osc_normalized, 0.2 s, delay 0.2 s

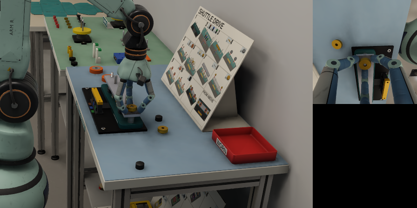R 280 -18 71, -1 0 -100, -85 53 1, 34, tips 0 -25 146, 21 12 147, -21 12 146. Base. Camera -56 -1230 639, 29 87 -40, 96 -29 8

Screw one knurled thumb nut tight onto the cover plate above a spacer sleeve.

[0.000, 0.000, 0.000, 0.000, 0.000, 0.000, 0.84, 0.000, 0.045, -0.020, -0.060, -0.038, -0.034, 0.055, -0.033, -0.029, 0.000, 0.000, 0.000]
